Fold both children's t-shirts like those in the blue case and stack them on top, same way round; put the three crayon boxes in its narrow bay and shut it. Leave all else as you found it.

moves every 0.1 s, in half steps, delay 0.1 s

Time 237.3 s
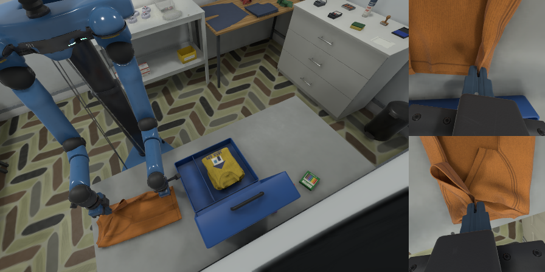C556 R359741296503600491531490406002e315694370 L426754326495599513469487594003e406693397

R513538456502500501500 L504512483509500501500
R512538457502500501500 L506512485509500504500
R512538457503500499500 L506514485509500504500
R515538457503500499500 L504512483508500503500
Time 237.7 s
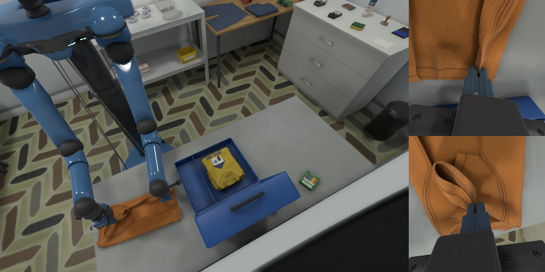C556 R362750286502600493531492405002e319687360 L427757323493598520469479593003e409687388

R514536459502500501500 L504512483508500503500
R511530466502500501500 L503510488508500503500
R507522476502500501500 L503504492
R502510489 L502502497503500499500
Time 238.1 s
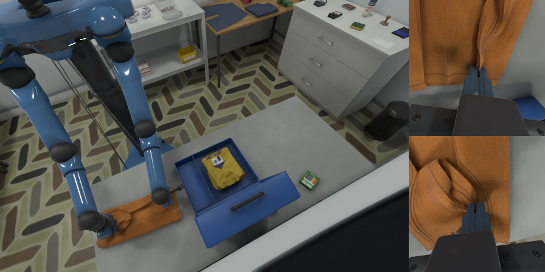C556 R365757277502600495531495405002e326674347 L428759319491596525470473591003e412678378

hold
hold
L499498502
hold
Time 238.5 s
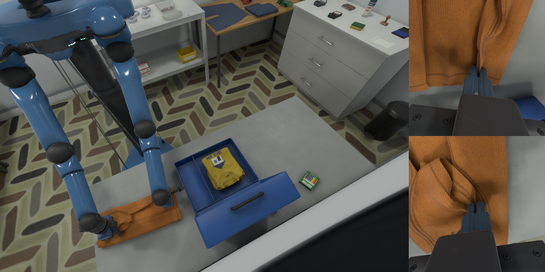C556 R365758277502600495531495405002e328668344 L428760319491596526470473591003e413676376

hold
R503498492498500499500 L501498496497500501500
R505496486494500498500 L503496492
R504498483491500496500 L503498492497500498500
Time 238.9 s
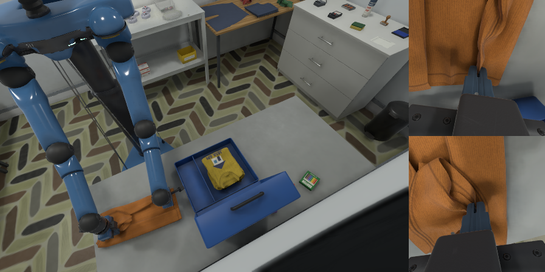C556 R366758275502600494531493405002e328668343 L429759318491596525470474592003e412676376

R505502486492500497511 L503500492497500498510
R502500489494500498500 L501502496
R502500494 L501500496497500501500
R503504492494500498500 L502500489494500498500
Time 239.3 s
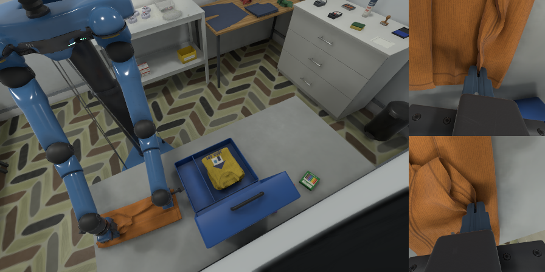C556 R366758273504599489531488406004e328668343 L429760317492597523470475592003e413675376

R506498480488500497504 L505500482491500496507
R506500477486500495500 L506498477486500495500
R509496472485500494504 L508496474486500495504
R509488472485500494500 L508488474486500495500
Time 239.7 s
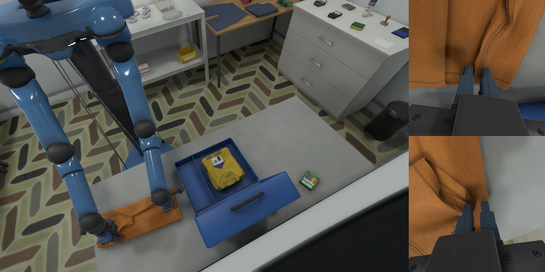C556 R368758269507598480531479407018e327669344 L430759313495599515469484594018e412677377

R507480476486500495503 L508480474483500496503
R502482489493500496500 L502482487488494497500
R500486507501500496506 L497484501494484498505
R497484519503500495500 L494482505496476499500
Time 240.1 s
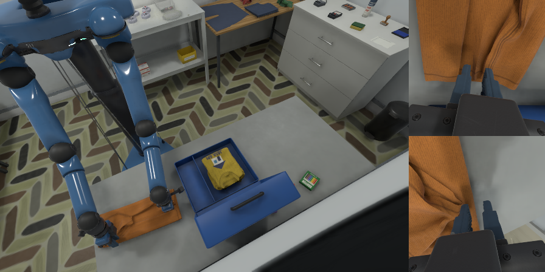C556 R369755265510596474530472409027e326672346 L431756309497600506465494594025e411680380

R495478525504498493506 L493478507496470499505
R495476528507498493500 L492476509496466499500
R495478528507498493507 L492476509497466501506
R496478527507500493500 L492476509497466501500
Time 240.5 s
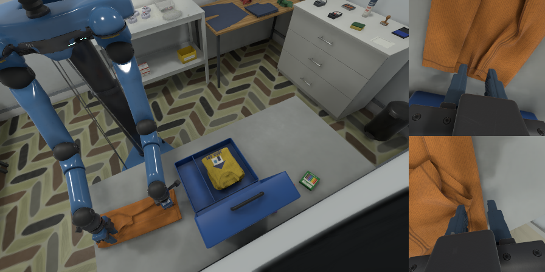C556 R368750270515596478529474408039e322680352 L430751310497600502444497583036e410685385

R496478527507500493506 L490476508496466499505
R496476527507498493500 L490476508494466501500
R495478528506498492506 L492476509494466501505
R495478528506500492500 L492476509496466499500
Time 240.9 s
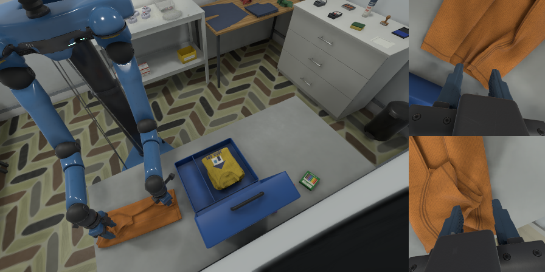C556 R367745276521596483529477407052e318685357 L428746312497600497425499566046e408689390

R495478528507500493506 L492476509496466499505
R496476527507498493500 L493474507496466499500
R496478527507498493506 L493476507496466499505
R496476527507498493500 L492476509496468499500
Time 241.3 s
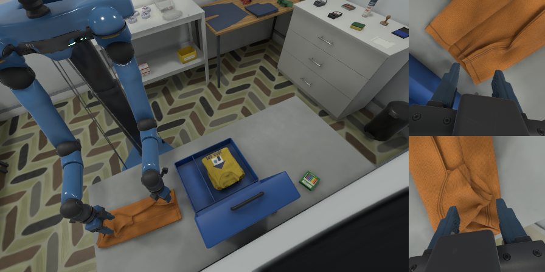C556 R366739283527596488528480406064e314690361 L426740314499600492409502541057e406692395

R495476528507500493507 L492476509497468501506
R495476528507500493500 L492476509496466502500
R496478527507498493506 L493476507494466501505
R496478527507498493500 L493476510496466499500
